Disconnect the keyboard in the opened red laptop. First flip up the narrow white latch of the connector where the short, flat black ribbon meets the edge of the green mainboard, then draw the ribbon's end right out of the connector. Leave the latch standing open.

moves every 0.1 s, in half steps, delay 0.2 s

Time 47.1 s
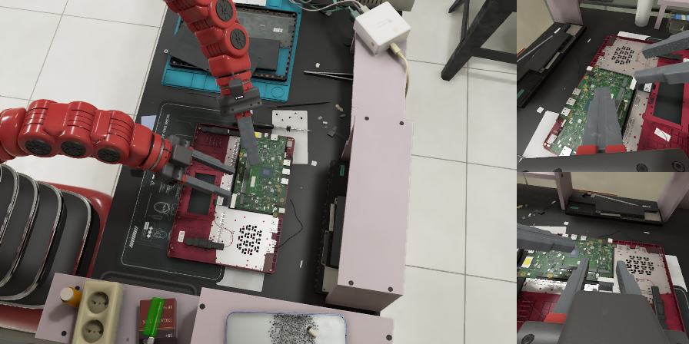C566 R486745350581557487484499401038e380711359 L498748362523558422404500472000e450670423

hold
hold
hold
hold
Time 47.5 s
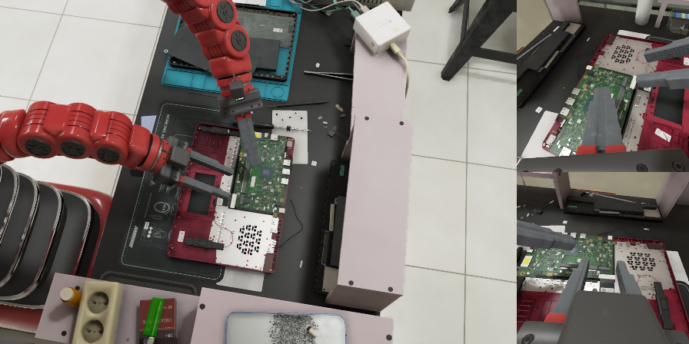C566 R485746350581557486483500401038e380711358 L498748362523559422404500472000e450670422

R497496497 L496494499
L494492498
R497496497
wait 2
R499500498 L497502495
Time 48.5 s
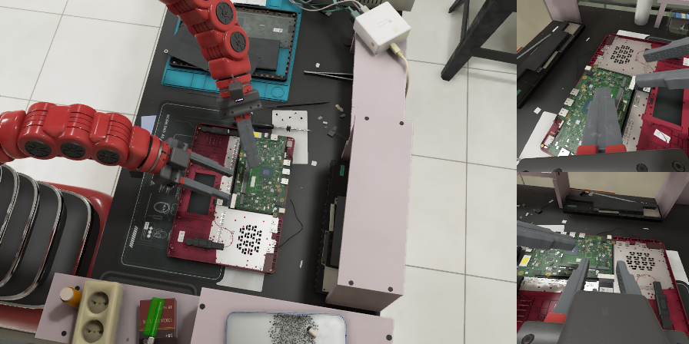C566 R485747349581557486483500401038e380712358 L498750361523559422404500472000e450672422

R503534490 L496536491
R503534490 L495532495
R502532492 L495524496
R502524494 L496516499
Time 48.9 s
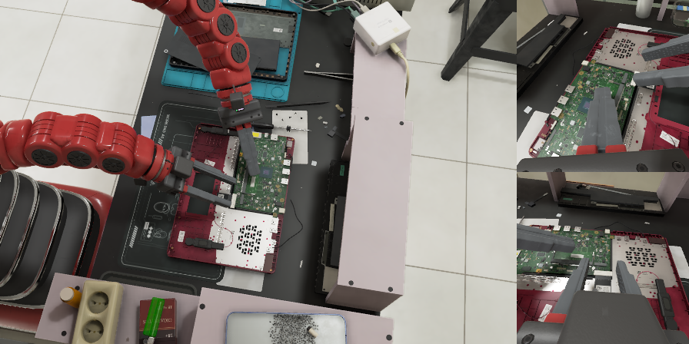C566 R486753348581557486483500401038e381715355 L497757359522559422404500472000e450678421

R501516496 L498510499
R499508498 L499508498
L499506498
hold
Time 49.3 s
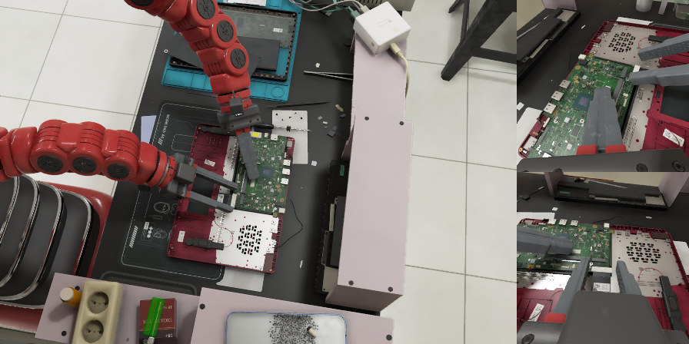C566 R487757347581556486483500401038e381717354 L497759359523559422404500472000e450681421

L498508499
hold
hold
hold
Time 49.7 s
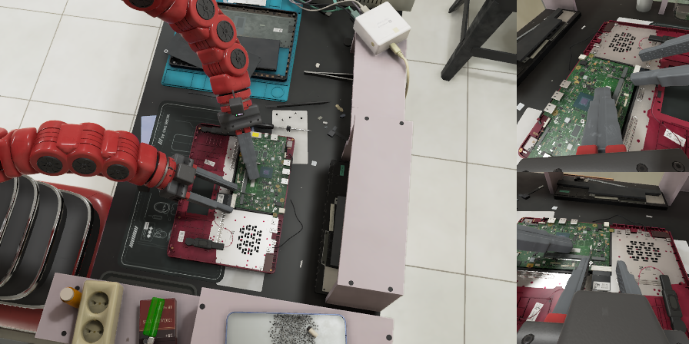C566 R487757347581557486483500401038e381717353 L498759359523558422404500472000e450682421

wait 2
R500504500
R502510501
R502510501
hold
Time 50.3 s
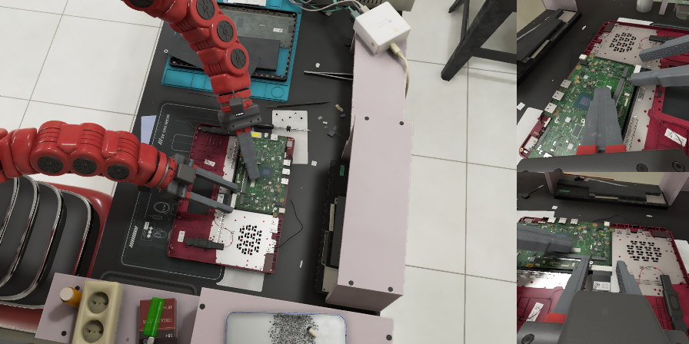C566 R487758347581557486483500401038e381718353 L498759359523558422404500472000e450682421

hold
hold
hold
hold
R501498498
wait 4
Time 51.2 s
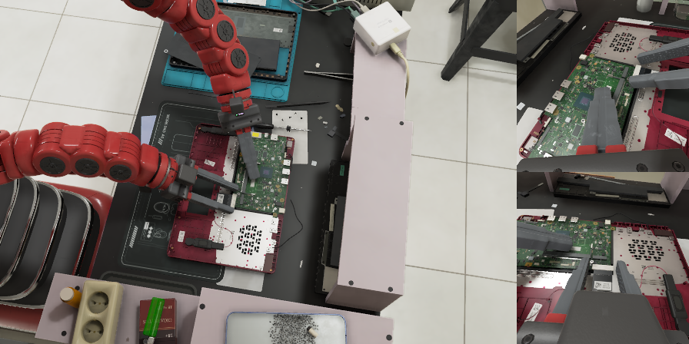C566 R487759347581557486483500401038e382718353 L498759359523558422404500472000e450682421

hold
hold
hold
R499500498500500500483
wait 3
R500498500501500502500
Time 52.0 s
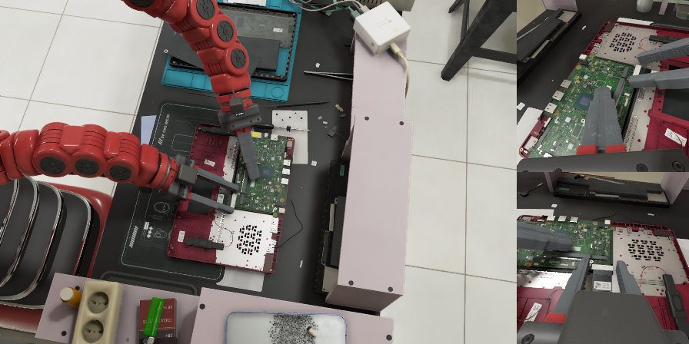C566 R487759347581556486483500401030e382718353 L498759359523558422404500472000e450682421

R500498500501500504500
R500498500502500507500
R500498500502500509500
R501496498503500511500
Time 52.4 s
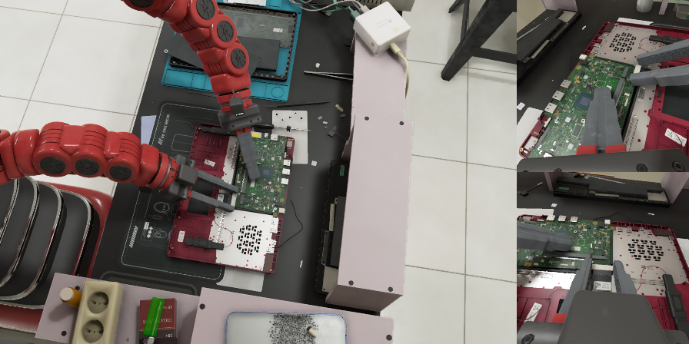C566 R487759347580558486483500401030e383717353 L498759359523558422404500472000e450682421

R501496498503500513500
R498496499503500513500
R498498499503500511500
R500498500501500511500
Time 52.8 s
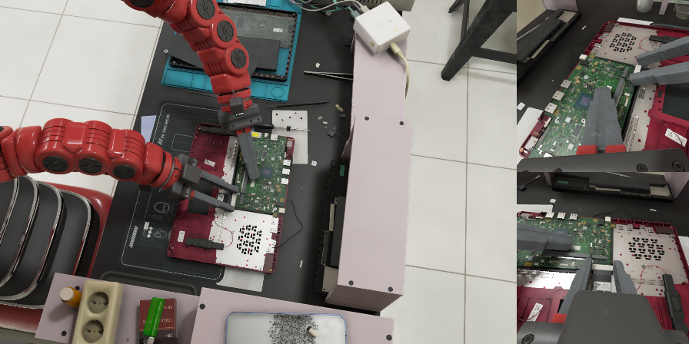C566 R487759347575564487483500401030e386714353 L498759359523558422404500472000e450682421

R500498500502500509500
R500498500502500507500
hold
hold
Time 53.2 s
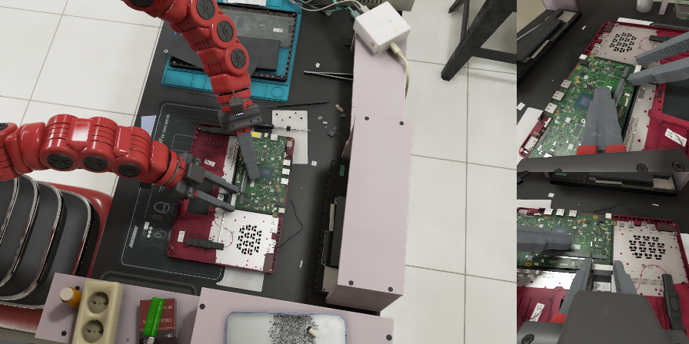C566 R487759347571569488483500401030e389712353 L498759359523558422404500472000e450682421

hold
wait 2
R498498499500500500510
R498498499500500500506
hold
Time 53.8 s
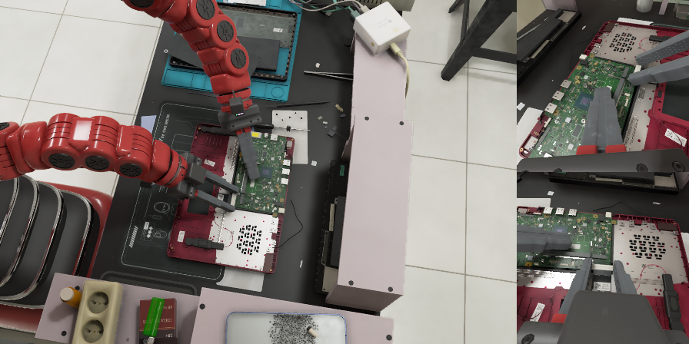C566 R487759347570570488483500401030e389712353 L498759359523558422404500472000e450682421

hold
R501498498501500498500
R499498498500500494500
R497494497499500489500
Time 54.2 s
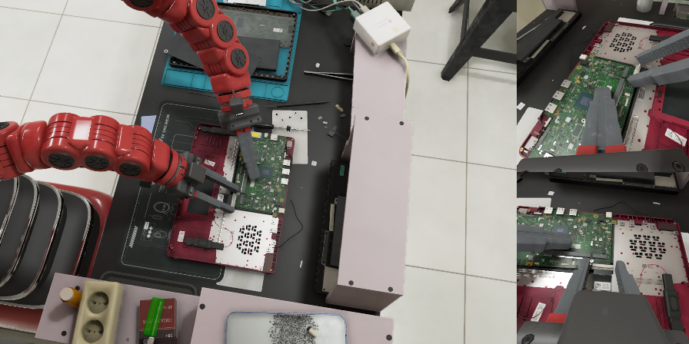C566 R487759347570570488483500401036e389712353 L498759359523558422404500472000e450682421

R494494498497500482500
R494494498496500478500
R494498500496500478500
R496500499497500482500
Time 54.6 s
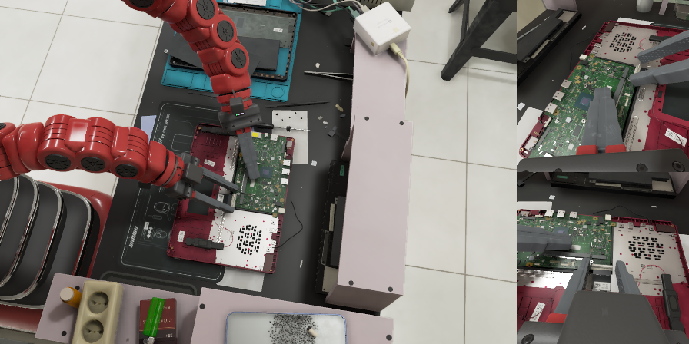C566 R487758347575565487483500401036e385715354 L498759359523558422404500472000e450682421

R498502499499500489500
R500498500
hold
hold
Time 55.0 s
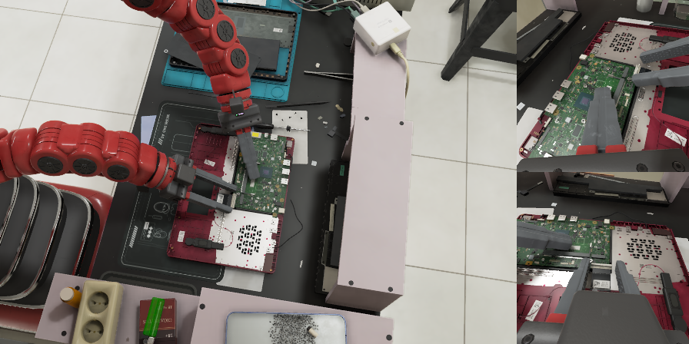C566 R486758347581557486483500401036e381718353 L498759359523558422404500472000e450682421

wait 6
R498502499
R498504499
R498504499
hold
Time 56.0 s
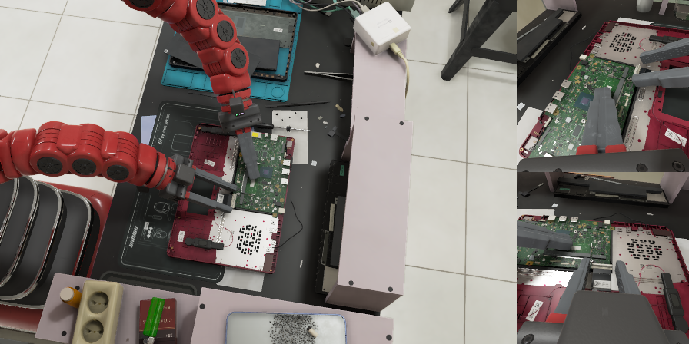C566 R486759347581557486483500401036e381718353 L498759359523558422404500472000e450682421

R501502498
R501500498500500500488
hold
hold
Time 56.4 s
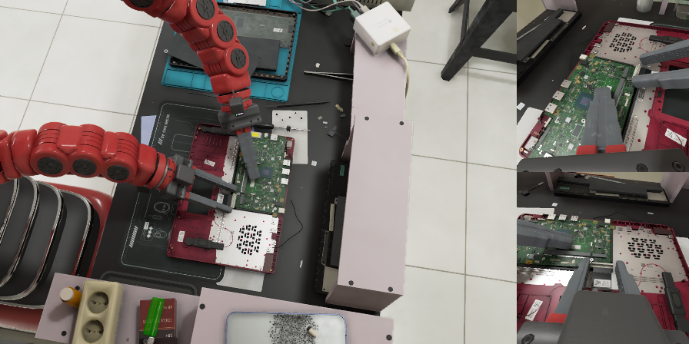C566 R486759347581557486483500401032e381718353 L498759359523558422404500472000e450682421

hold
hold
R498500499500500500496
hold
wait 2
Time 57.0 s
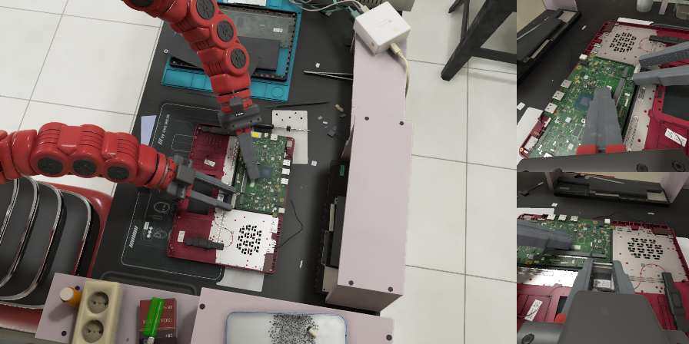C566 R486759347581557486483500401026e381719353 L498759359523558422404500472000e450682421

hold
R498498499
R496498499
R494496500
R490496499
R487496501
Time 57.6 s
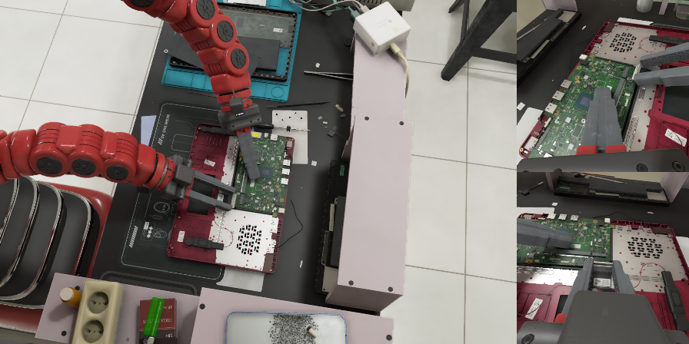C566 R486759347581557486483500401026e380718353 L498759359523558422404500472000e450682421

R487498501
R491500502
hold
hold
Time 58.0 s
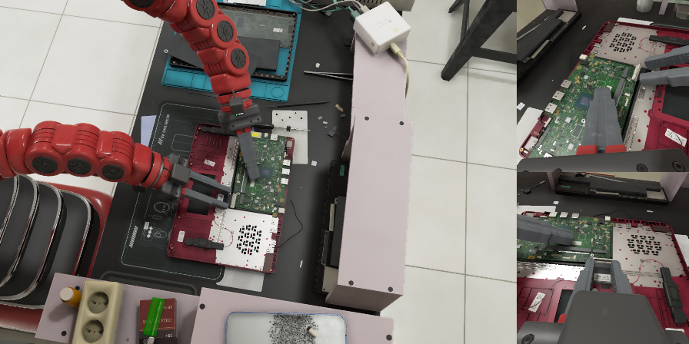C566 R484759348581557486483500401022e378718354 L498759359523558422404500472000e450682421

L498498499500500500500
hold
hold
hold
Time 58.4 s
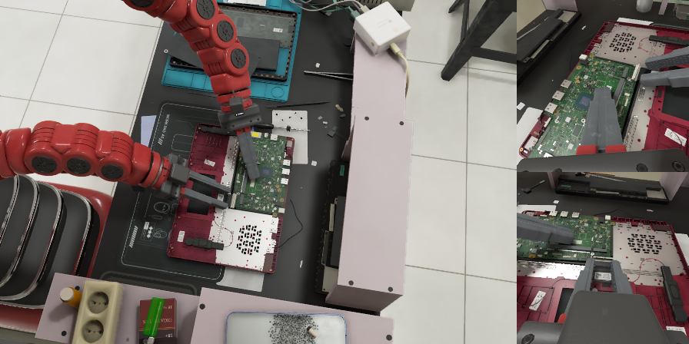C566 R484759348581557486483500401022e378718354 L498759359523558422404500472000e450682421

hold
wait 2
R499496498500500500514
R501494498
R505494497
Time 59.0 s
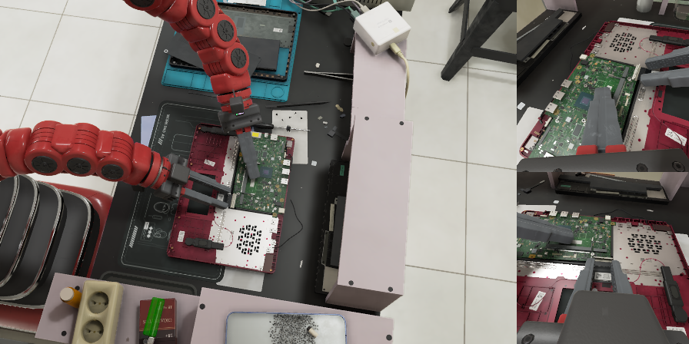C566 R484759348581557486483500401022e378718354 L498759359523558422404500472000e450682421

R509494496
R512496495
R509498496
R507502498
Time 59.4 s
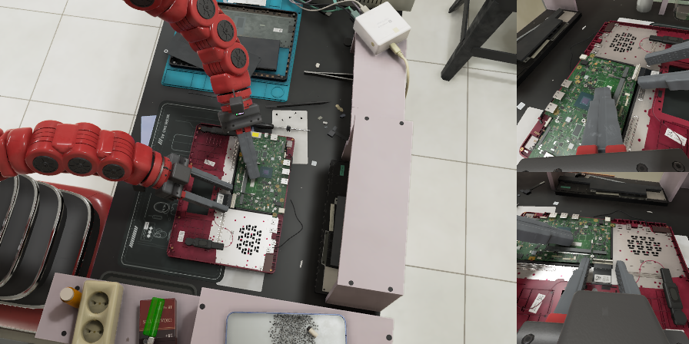C566 R485758347581557486483500401036e379718354 L498759359523558422404500472000e450682421

R502504499
hold
hold
R498500499
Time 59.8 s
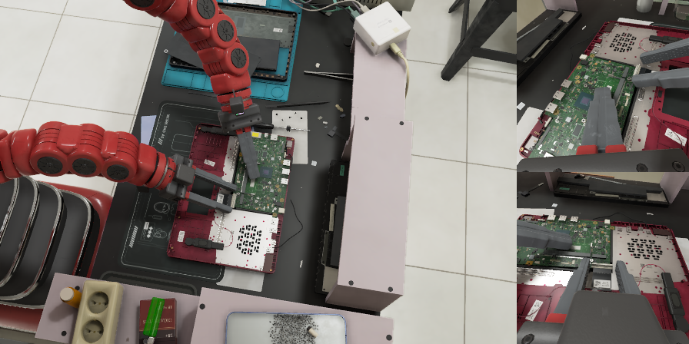C566 R486759347581557486483500401036e381718353 L498759359523558422404500472000e450682421

hold
hold
R499500498
R501502498
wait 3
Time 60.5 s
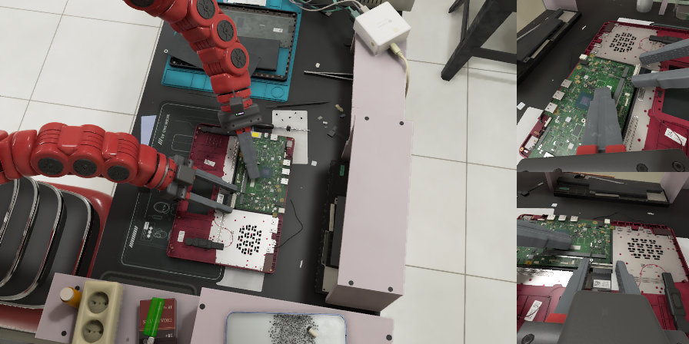C566 R487759347581556486483500401036e381719353 L498759359523558422404500472000e450682421

R498502499499500502486
hold
hold
hold
hold
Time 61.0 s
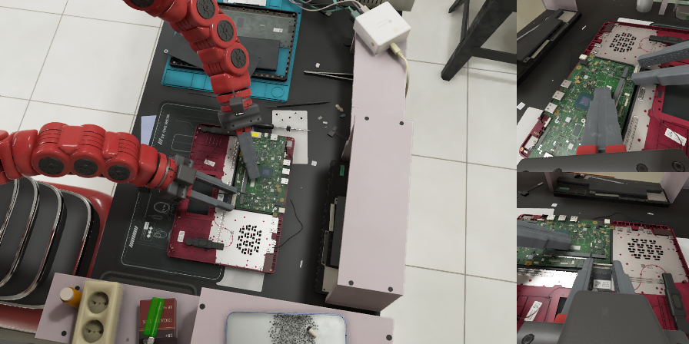C566 R487759347581557486483500401026e381718353 L498759359523558422404500472000e450682421

R496502499500500500494
hold
hold
hold
hold
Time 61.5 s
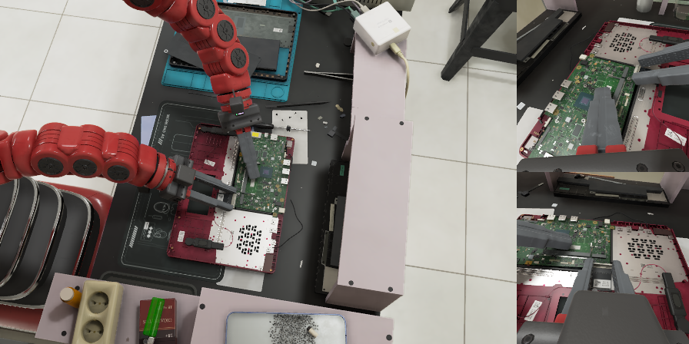C566 R486759347581556486483500401026e381719353 L498759359523558422404500472000e450682421

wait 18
R498500499
hold
R496498499
hold
R494498498
hold
R496498499
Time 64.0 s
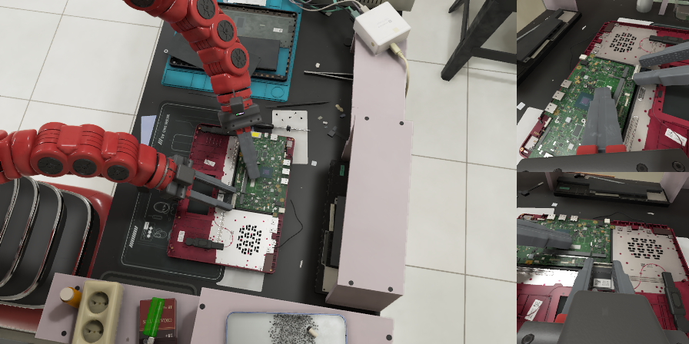C566 R486759347581557486483500401026e380718353 L498759359523558422404500472000e450682421

hold
hold
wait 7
R498498499500500500510
R498498499500500500508
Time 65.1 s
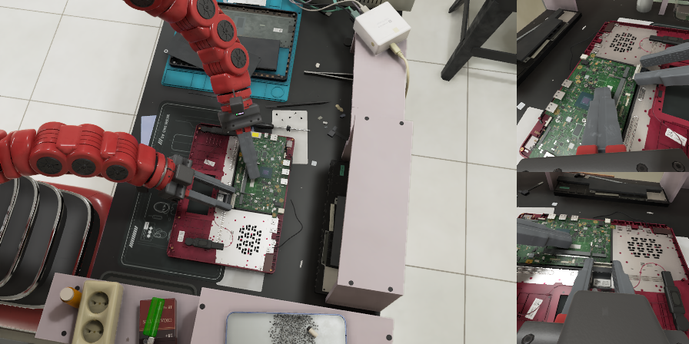C566 R486759347581557486483500401026e380718353 L498759359523558422404500472000e450682421

hold
R498498499
hold
R501498498 L499498498
R502500499
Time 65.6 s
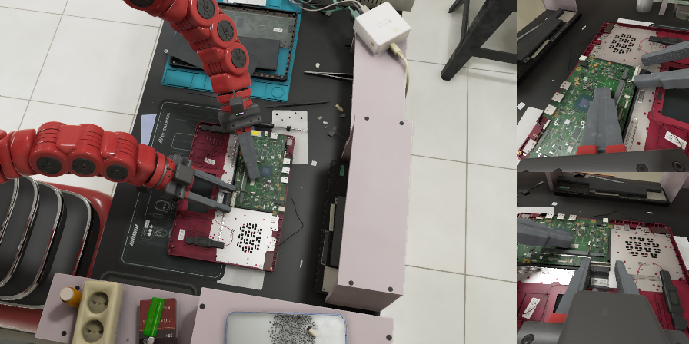C566 R486759347581557486483500401034e380719353 L498759359523558422404500472000e450682421

R503500497 L501498498
hold
R501502498
hold
hold
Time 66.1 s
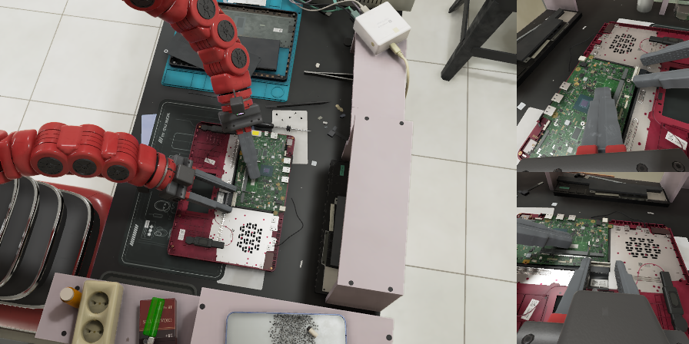C566 R486759347581557486483500401034e381719353 L498759359523558422404500472000e450682421

hold
hold
hold
L499500498
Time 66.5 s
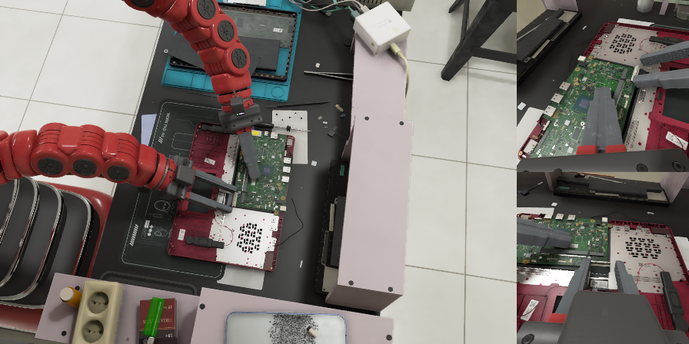C566 R486759347581556486483500401034e381719353 L498759359523558422404500472000e450682421

hold
hold
hold
hold
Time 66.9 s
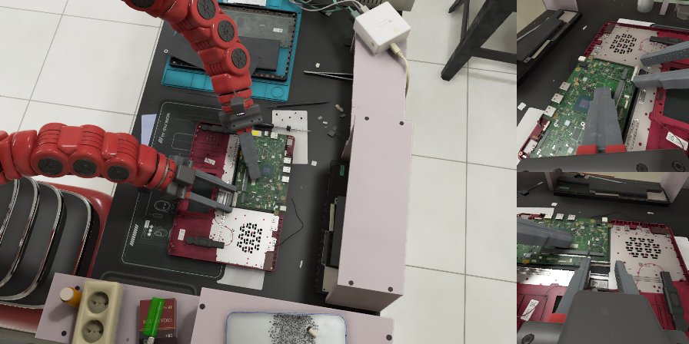C566 R486759347581556486483500401034e381719353 L498759359523558422404500472000e450682421

hold
R500500500
R499500502500500500496
R499500504
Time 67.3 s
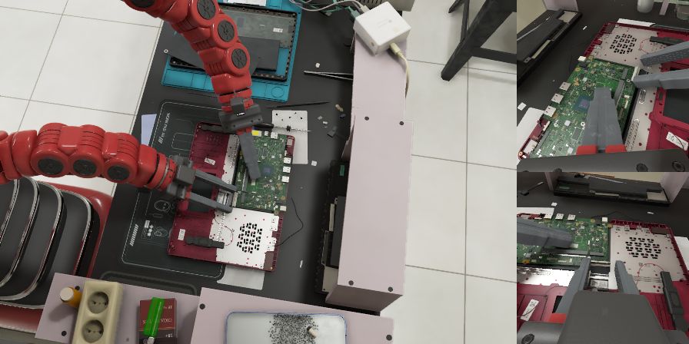C566 R486759347581557486483500401034e381719353 L498759359523558422404500472000e450682421

R501500504
hold
hold
hold
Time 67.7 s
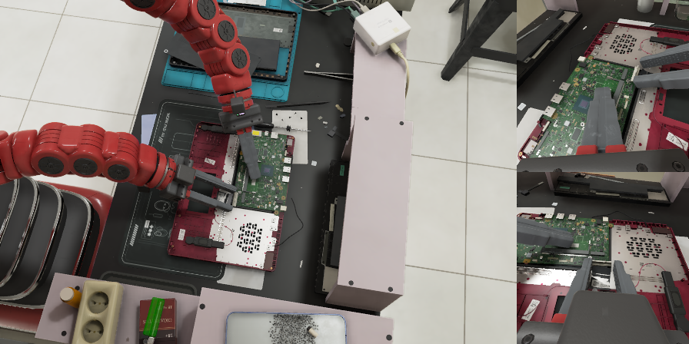C566 R486760348581557486483500401030e381719353 L498759359523558422404500472000e450682421

R498498499500498500494
hold
hold
hold
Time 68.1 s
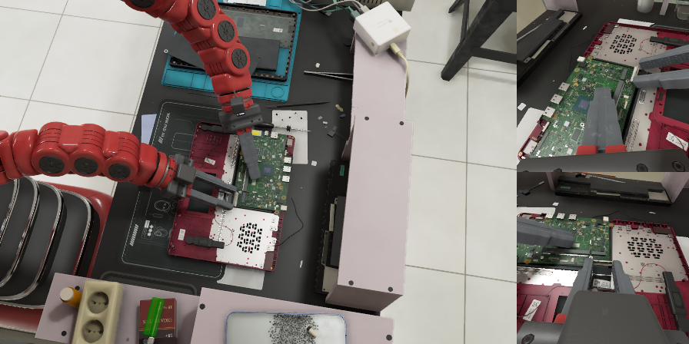C566 R486760348581557486484500401026e381719353 L498759359523558422404500472000e450682421

R498498499502500501496
hold
hold
hold
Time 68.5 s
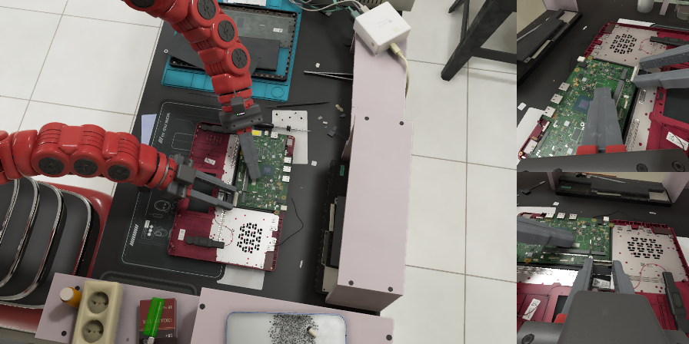C566 R486760348581557487484500401026e381719353 L498759359523558422404500472000e450682421

hold
hold
hold
R498498499
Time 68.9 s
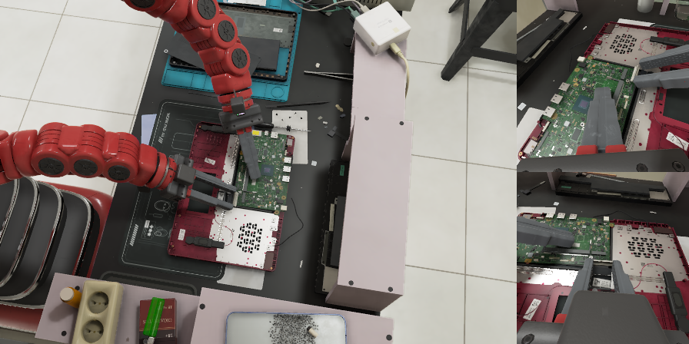C566 R486760348581557487484501401026e381719353 L498759359523558422404500472000e450682421

hold
hold
hold
R496496499
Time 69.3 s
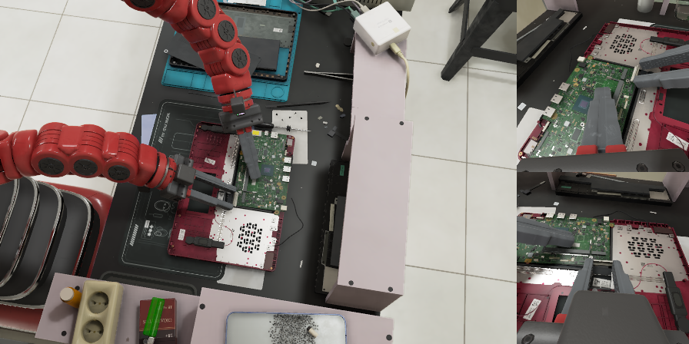C566 R486760348581557487484501401026e381719353 L498759359523558422404500472000e450682421

R496494499
hold
hold
hold
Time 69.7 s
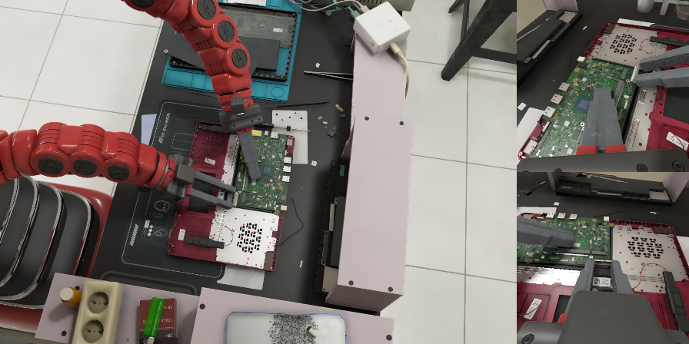C566 R486759348581557487484501401022e380718353 L498759359523558422404500472000e450682421

L498498499
hold
hold
hold
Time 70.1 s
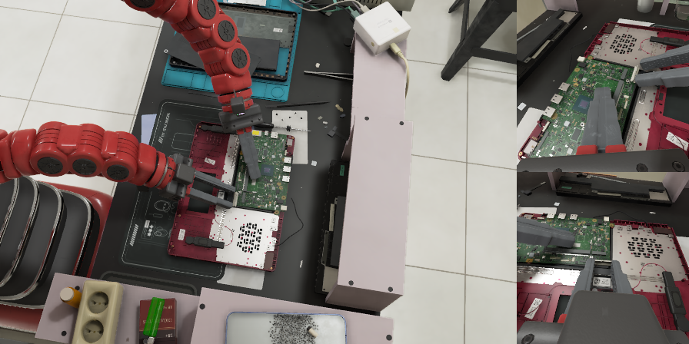C566 R486759348581557487484501401022e380718353 L498759359523558422404500472000e450682421

hold
hold
hold
hold
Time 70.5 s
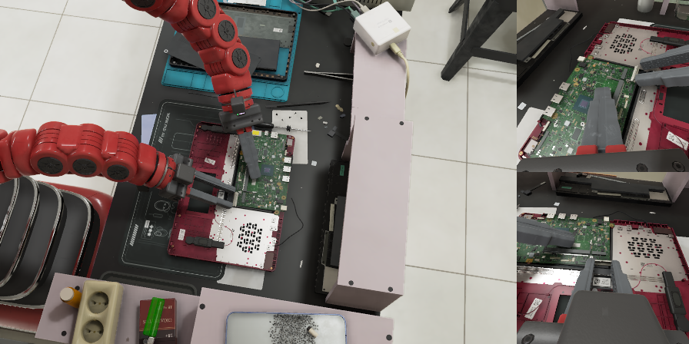C566 R486759348581557487484501401022e380718353 L498759359523558422404500472000e450682421

hold
hold
R498496499
R496492499
R494492500
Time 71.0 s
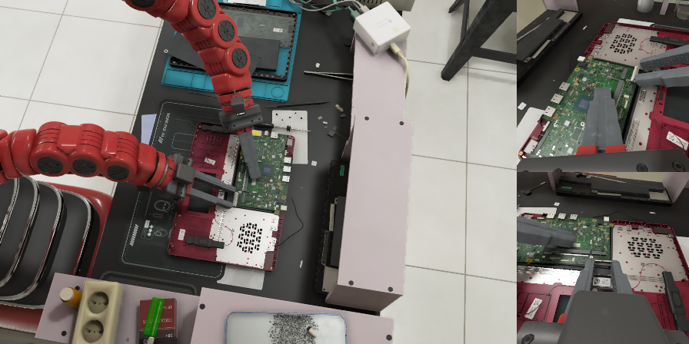C566 R486759348581557487484501401022e380718353 L498759359523558422404500472000e450682421

R492496500500500500511
R489498501
R492500500
R492502500
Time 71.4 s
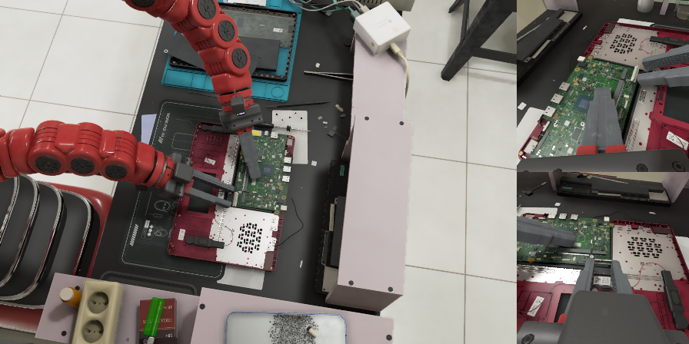C566 R485759348581557487484500401033e379718354 L498759359523558422404500472000e450682421

R494504498
R496504499
R498502499
R498500499
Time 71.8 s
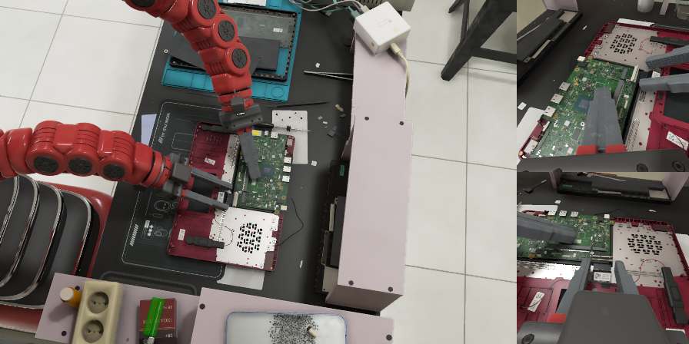C566 R484759348581557487484500401033e378719354 L498759359523558422404500472000e450682421

hold
hold
R498498499500500500490
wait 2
R499498498500500500497
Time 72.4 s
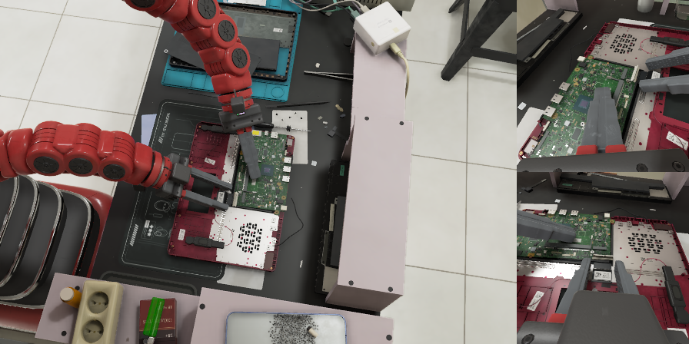C566 R484760348581557487484500401029e378719354 L498759359523558422404500472000e450682421

hold
hold
hold
hold
